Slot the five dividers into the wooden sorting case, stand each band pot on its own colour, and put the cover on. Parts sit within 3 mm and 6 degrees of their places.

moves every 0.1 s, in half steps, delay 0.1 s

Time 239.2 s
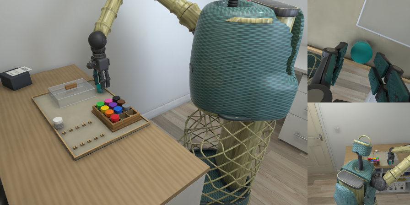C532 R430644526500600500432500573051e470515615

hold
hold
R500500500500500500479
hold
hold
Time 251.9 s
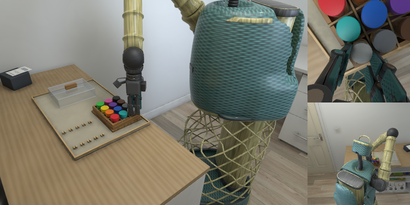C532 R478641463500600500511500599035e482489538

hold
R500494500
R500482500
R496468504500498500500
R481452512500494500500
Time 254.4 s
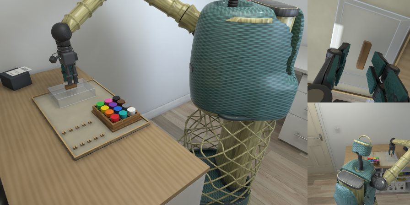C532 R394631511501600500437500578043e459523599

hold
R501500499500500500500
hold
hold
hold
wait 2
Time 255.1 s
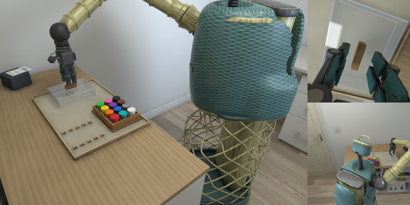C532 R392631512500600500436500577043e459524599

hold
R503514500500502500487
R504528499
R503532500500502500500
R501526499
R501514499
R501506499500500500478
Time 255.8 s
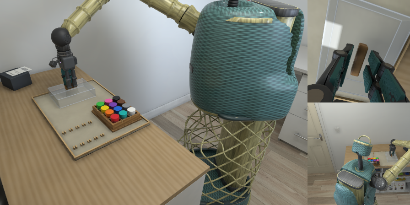C532 R393637512500600500437500578030e458526598

R500502500
hold
hold
R500498500
R503486497500498500500
R510468493500492500500
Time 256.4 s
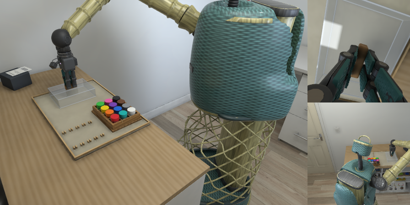C532 R393638512500600500437500578016e457526598

R528444480500480500500
R549428467500468500500e523458501
R566434454500454500500e520462498
R580448445500444500500
R585466443501440499500
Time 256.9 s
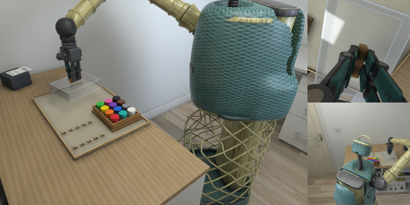C532 R405623504500600500417500556016e461519599

R590476439501436499500
R593486436500434500500
R593492436500434500500
R591496437500436497500
R591500437500436497500
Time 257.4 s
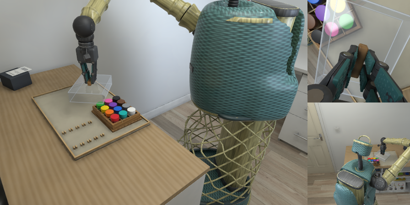C532 R429618487499600500400499500016e462516595

R593504436500434500500
R591508437500436500500
R585516443500440497500
R571528450500448497500
R543536470499470499500
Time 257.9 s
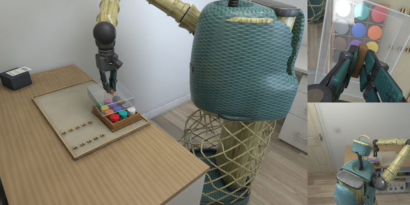C532 R452621471500600500417500444016e459517584

R515532490
R501520501
R499506501500500500500
hold
hold
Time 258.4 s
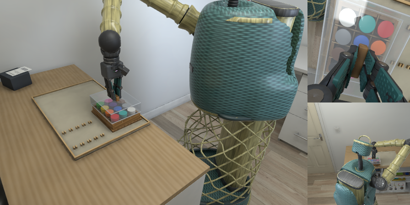C532 R456627469500600500422500437016e456521579

hold
R501502501
R503504500
R503506500
R500508500
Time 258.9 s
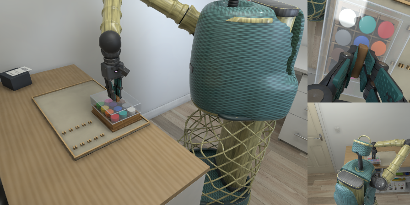C532 R456627469500600500422500437016e456521579

R500510500
R500510500
R500510500
R500510500
R501510499
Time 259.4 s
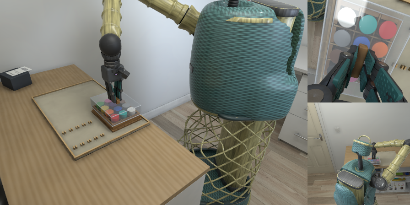C532 R456630469500600500422500437016e455522578

R503510500
R503510500
R500510500
R500510500
R500510500
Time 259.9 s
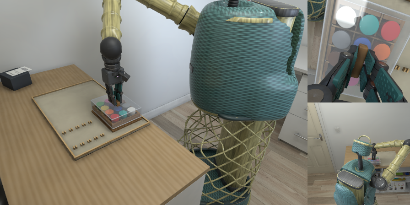C532 R456634469500600500422500437016e454524577

R501508499
R500504500
R500500500
hold
hold
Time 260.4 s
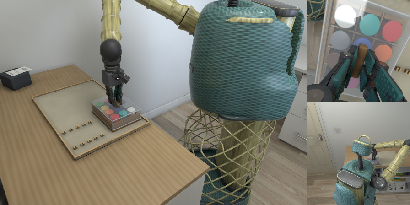C532 R456635469500600500422500437016e454525577

R501500499500500500516
hold
R500500500
hold
R500496500500500500528
R500480500
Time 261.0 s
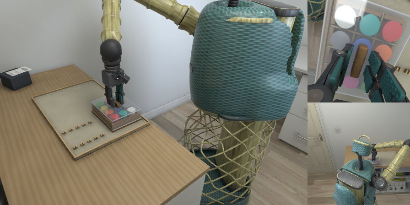C532 R456635469500600500422500437032e454525577

R500460500500500500536
R500440500
R501430499
R500424500
R500428500
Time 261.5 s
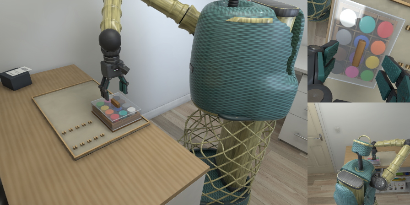C532 R456624469500600500422500437080e457520580

R501442499
R500462500
R500482500
hold
hold
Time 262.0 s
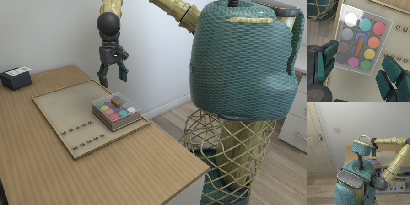C532 R456611469500600500422500437080e460514583

hold
hold
hold
hold
hold
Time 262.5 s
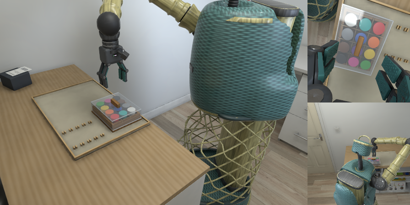C532 R456611469501600500422500437080e460514583

hold
hold
hold
hold
hold
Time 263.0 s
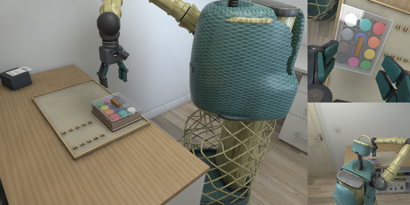C532 R456611469501600500422500437080e460514583

done
